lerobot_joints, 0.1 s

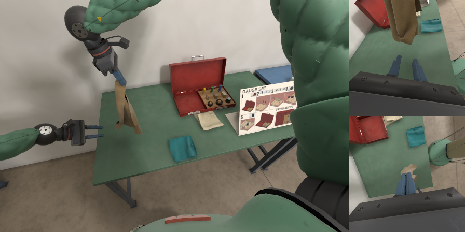R joints 121 14 -116 108 -67 81 -8, 652 65 451, 0 -26 -96, -100 0 0, 2. L joints 71 71 -102 118 128 -21 -98, 635 239 191, 24 -81 -53, -91 -1 -41, 30. Torso joints 888. Base. Head -14 49. Camera 140 -13 794, 63 -17 -76, -25 -97 1
{"right_j1.pos": 120.7, "right_j2.pos": 13.7, "right_j3.pos": -116.1, "right_j4.pos": 107.6, "right_j5.pos": -67.3, "right_j6.pos": 80.9, "right_j7.pos": -7.7, "right_grip.pos": 2, "left_j1.pos": 71.4, "left_j2.pos": 70.9, "left_j3.pos": -102.1, "left_j4.pos": 118.1, "left_j5.pos": 128.1, "left_j6.pos": -20.7, "left_j7.pos": -97.9, "left_grip.pos": 28, "t1.pos": 888.5, "forward.pos": 0.0, "left.pos": 0.0, "turn_left.pos": 0.0, "pan.pos": -14.3, "tilt.pos": 48.6}

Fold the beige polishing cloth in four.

{"right_j1.pos": 120.7, "right_j2.pos": 13.7, "right_j3.pos": -116.1, "right_j4.pos": 107.6, "right_j5.pos": -67.4, "right_j6.pos": 80.9, "right_j7.pos": -7.8, "right_grip.pos": 0, "left_j1.pos": 72.2, "left_j2.pos": 71.8, "left_j3.pos": -104.4, "left_j4.pos": 121.1, "left_j5.pos": 120.0, "left_j6.pos": -13.8, "left_j7.pos": -97.4, "left_grip.pos": 28, "t1.pos": 888.4, "forward.pos": -0.1, "left.pos": 0.1, "turn_left.pos": 0.0, "pan.pos": -14.3, "tilt.pos": 48.6}
